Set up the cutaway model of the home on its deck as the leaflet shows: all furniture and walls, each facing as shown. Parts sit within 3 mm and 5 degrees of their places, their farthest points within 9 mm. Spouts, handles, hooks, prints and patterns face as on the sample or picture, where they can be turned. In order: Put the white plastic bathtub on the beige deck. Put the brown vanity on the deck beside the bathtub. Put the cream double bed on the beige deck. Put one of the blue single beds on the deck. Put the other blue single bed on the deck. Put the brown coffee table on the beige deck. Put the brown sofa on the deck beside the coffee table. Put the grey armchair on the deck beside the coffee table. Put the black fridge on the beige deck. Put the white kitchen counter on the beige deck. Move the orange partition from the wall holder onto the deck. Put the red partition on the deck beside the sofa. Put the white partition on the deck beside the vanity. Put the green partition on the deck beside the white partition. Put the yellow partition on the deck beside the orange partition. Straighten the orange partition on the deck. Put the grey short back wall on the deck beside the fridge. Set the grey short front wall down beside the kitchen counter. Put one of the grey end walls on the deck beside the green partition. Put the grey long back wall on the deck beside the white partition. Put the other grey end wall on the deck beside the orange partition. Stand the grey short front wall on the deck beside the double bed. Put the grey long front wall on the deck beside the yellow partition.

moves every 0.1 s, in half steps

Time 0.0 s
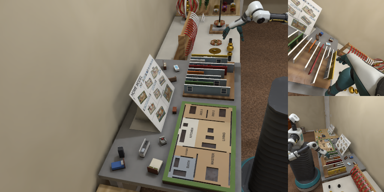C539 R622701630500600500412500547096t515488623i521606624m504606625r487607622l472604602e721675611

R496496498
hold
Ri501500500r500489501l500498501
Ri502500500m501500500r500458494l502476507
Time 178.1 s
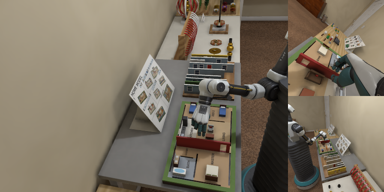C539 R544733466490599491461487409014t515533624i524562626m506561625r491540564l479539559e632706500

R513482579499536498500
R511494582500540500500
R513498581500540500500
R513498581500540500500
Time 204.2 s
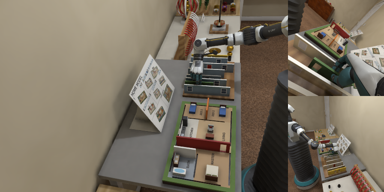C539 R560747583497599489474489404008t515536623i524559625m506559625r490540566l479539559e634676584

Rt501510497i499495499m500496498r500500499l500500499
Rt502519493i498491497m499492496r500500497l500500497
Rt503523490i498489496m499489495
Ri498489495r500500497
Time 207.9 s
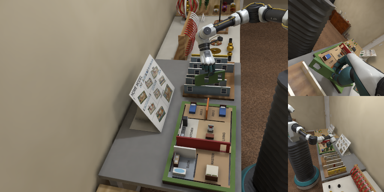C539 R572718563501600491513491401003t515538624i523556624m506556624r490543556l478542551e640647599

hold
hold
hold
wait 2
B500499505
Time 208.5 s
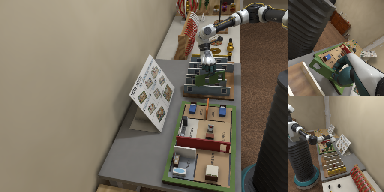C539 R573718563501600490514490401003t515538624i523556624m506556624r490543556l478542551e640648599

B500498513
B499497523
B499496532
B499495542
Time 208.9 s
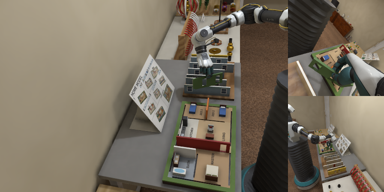C539 R567718556502600490521490403003t515538624i523556624m506556624r490543556l478542551e633648597

B500494550
B499492558
B499491564
B499491570
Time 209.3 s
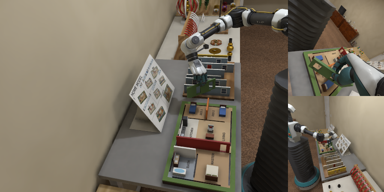C539 R554718539503600491537490408003t515538624i523556624m506556624r490543556l478542551e613648591

R503496498 B499491576
B499490580
B499489582
B499489583
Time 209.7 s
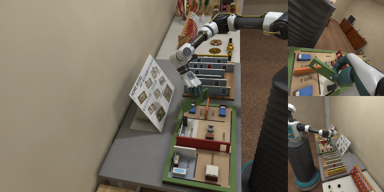C539 R543718512505600492558490419003t515538624i523556624m506556624r490543556l478542551e588647578

B499489583
B499489584
B499490580
B499490579
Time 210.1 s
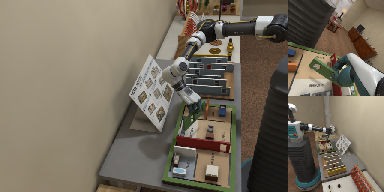C539 R537718483507600494576490435003t515538624i523556624m506556624r490543556l478542551e566647557

B499491573
B499491568
B500492563
B500493557
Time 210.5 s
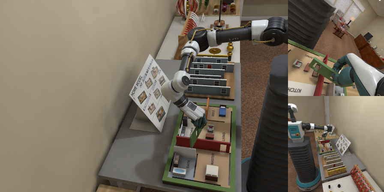C539 R538718459508600495587490452003t515538624i523556624m506556624r490543556l478542551e551647537

B499494548
B499495540
B499496530
B500497521
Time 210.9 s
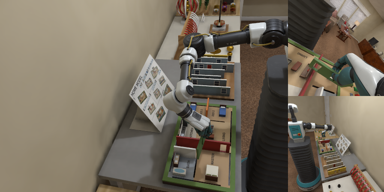C539 R541718446509600496592490461003t515538624i523556624m506556624r490543556l478542551e544647523

B500498511
hold
hold
R503496501
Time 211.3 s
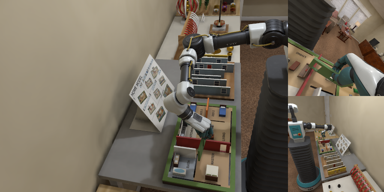C539 R541718444509600496592490462003t515538624i523556624m506556624r490543556l478542551e543647520

hold
hold
R495502482500498500500
R487510463500496500500
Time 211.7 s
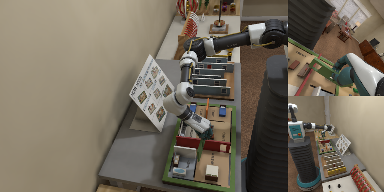C539 R540719442509600496592490463003t515538624i523556624m506556624r490543556l478542551e544651520

R482520442500494500500
R477528431501492502500
R481544445501488502500
R487564477501484502500
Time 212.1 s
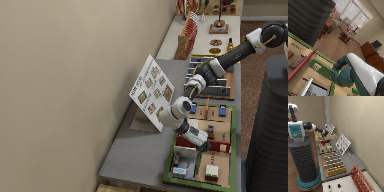C539 R535726431509600497595490469003t515538624i523556624m506556624r490543556l478542551e553677502

R494568509501486502500
R500554522498492501500
R502532520498496501500
R502510510
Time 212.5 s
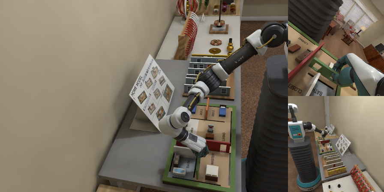C539 R535737434510600497596490475003t515538624i523556624m506556624r490543556l478542551e557682498

hold
hold
R503496501
R501496502501500502500
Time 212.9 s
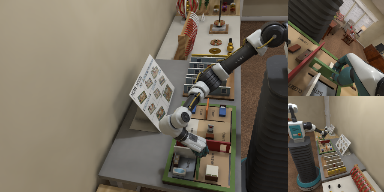C539 R535737434509600497596490475003t515538624i523556624m506556624r490543556l478542551e557682498

R496498508506502501500
R491500511509502503500
R489504512509502503500
R492506510507502503500
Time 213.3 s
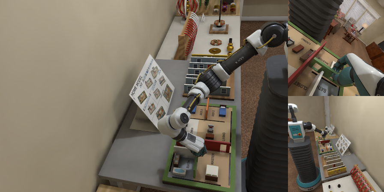C539 R532738436508600503596493473003t515538624i523556624m506556624r490543556l478542551e557682496

R497506507
R499504503503500501500
R500504500
R500504500
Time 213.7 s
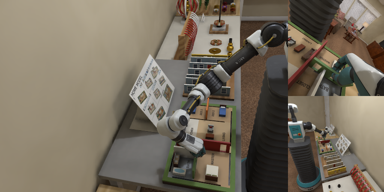C539 R532740437508600504596494473003t515538624i523556624m506556624r490543556l478542551e558683494

R503504501
R503504501
hold
R503498501
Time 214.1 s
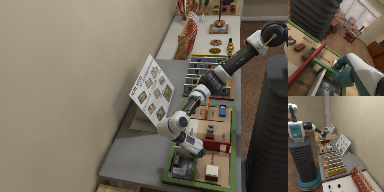C539 R532741437508600504596494473003t515538624i523556624m506556624r490543556l478542551e558683494

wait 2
R503490501
R504484502
R507482503504500502500
R507488503507498503500
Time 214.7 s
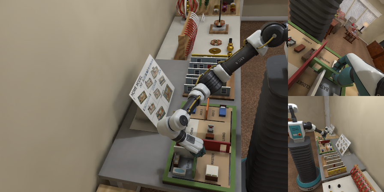C539 R532739437507600505596495473003t515538624i523556624m506556624r490543556l478542551e558683495

R506492501
hold
hold
hold
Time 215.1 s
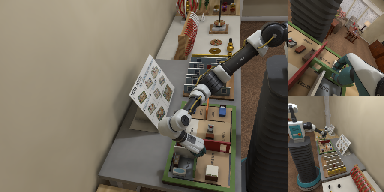C539 R532739437506600507596496473003t515538624i523556624m506556624r490543556l478542551e558683494

R501496502501500497500
R501496502499500496500
R502498499
R501500502
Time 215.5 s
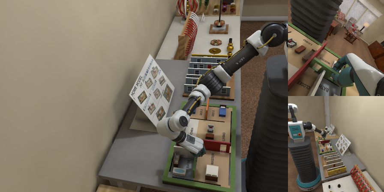C539 R532739437508599507596494473003t515538624i523556624m506556624r490543556l478542551e558683493

R501504502
R502504503
R503504501
R503504501
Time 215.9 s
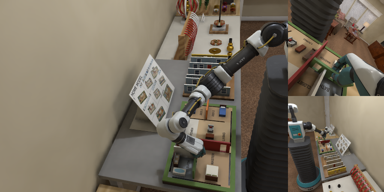C539 R532740437508599507596494474003t515538624i523556624m506556624r490543556l478542551e558683492

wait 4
R503498501
hold
hold
R502502499497498499500
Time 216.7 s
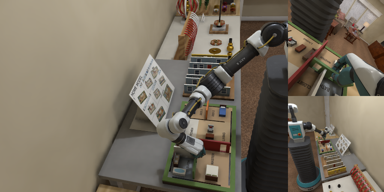C539 R532741437508599507596494474003t515538624i523556624m506556624r490543556l478542551e559683492

R502506499494500502500
R503506501492500503500
R504504502494500502500
R504504502494500502500
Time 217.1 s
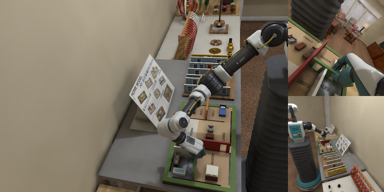C539 R532742437507600503596493474003t516538624i523556624m506556624r490543556l478542551e559684494

R503506505494500502500
R505508507
R505510507
R504508502498500501500
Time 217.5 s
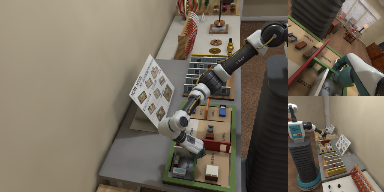C539 R532743438507600500596494474003t515538624i523556624m506556624r490543556l478542551e558684497

R504508502
hold
hold
R501502502
R501498502
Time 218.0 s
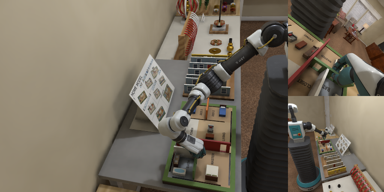C539 R532743438506600499597494475003t515538624i523556624m506556624r490543556l478542551e558684497

R504496502
hold
R504498502
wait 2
Rt501510496i499495498m500496498
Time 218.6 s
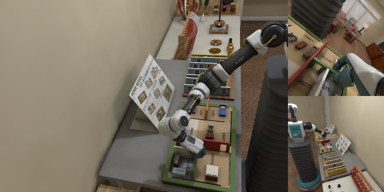C539 R532743438506600500596494474003t515538624i523556624m506556624r490543556l478542551e558684498

Rt501500500i500499500m500499500
Rt500498500i500502500m500502500
Rt500497500i500503500m500503500
hold
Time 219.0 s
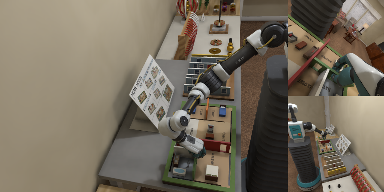C539 R532743438506600500596494474009t515535624i523559625m507558624r490543556l478542551e558684498

Rt500499500
Rt500498500m500501500r500499502l501498502
R502492499i501501501m500502501r500498506l500499503
R503480501r500499505l501498505
R500462500500502500500i500501501l500499503
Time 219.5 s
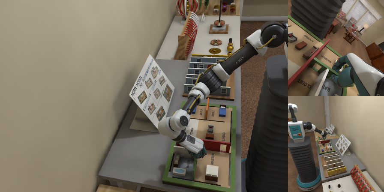C539 R532742438506600500596494474013t515533624i524560625m507561625r490541561l478540554e558683498

R485450503499510498500i500501500r500500502l501498503
R468446503497520495500r500500502l501499503
R455460502495528493500r500500502
R451476503495532493500r500500502l500500502
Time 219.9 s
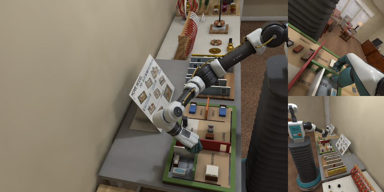C539 R526733438509600497593491463013t515533624i524561625m507561625r490541564l479539558e553677501

R458490502497528495500
R471494501498520497500r500499501
R488496501499510498500r500499501
R498496501
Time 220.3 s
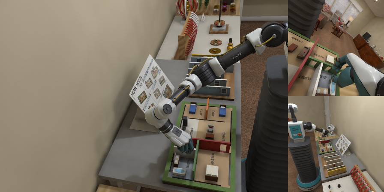C539 R519732438511599494586487450013t515533624i524561625m507561625r490540565l479539559e551674500

hold
hold
hold
B499500497
B497499488
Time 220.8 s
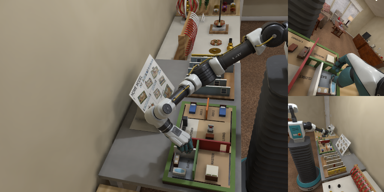C539 R519732439511599494585487449013t515533624i524561625m507561625r490540566l479539559e551674501

B494499475
B491499462
B488498450
B485498440
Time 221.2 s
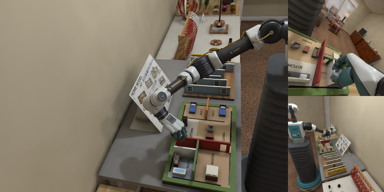C539 R514732462510599493579487440013t515533624i524561625m507561625r490540566l479539559e553674516

B483498432
B482498425
B481498422
B481498423
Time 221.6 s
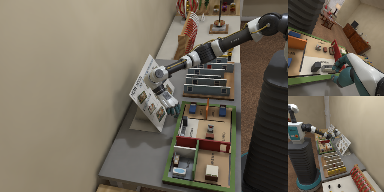C539 R513732503509599491564487424013t515533624i524561625m507561625r490540566l479539559e562674547

B481498423
B482498426
B483498432
B486498442
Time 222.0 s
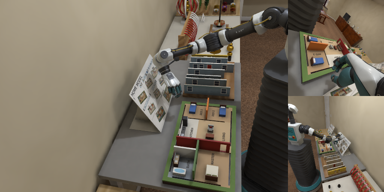C539 R520732543506599489547487412013t515533624i524561625m507561625r490540566l479539559e578674576

B488498451
B491499462
B494499476
B498500489
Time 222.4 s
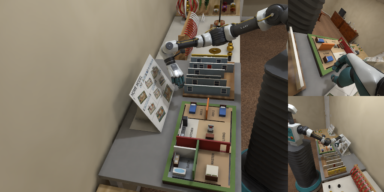C539 R527732561505599488538487408013t515533624i524561625m507561625r490540566l479539559e589674590

B499499493
B498497485
B495494470
B492492457
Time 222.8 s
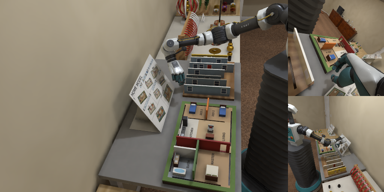C539 R529733571505599489532488406013t515533624i524561625m507561625r490540566l479539559e593674595

B490490446
B489489437
B487488429
B486487424
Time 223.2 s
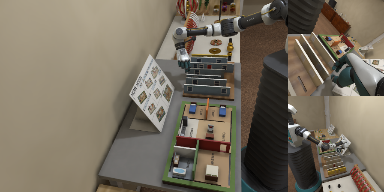C539 R544732605502599488514487402013t515533624i524561625m507561625r490540566l479539559e610674615

B486487422
B486487422
B487487425
B488488429
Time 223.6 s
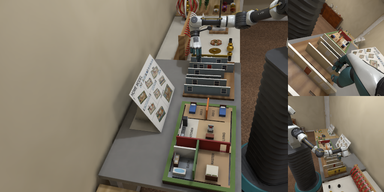C539 R570732640499599487491487401013t515533624i524561625m507561625r490540566l479539559e636674635

B489489435
B490490445
B492492457
B494494468
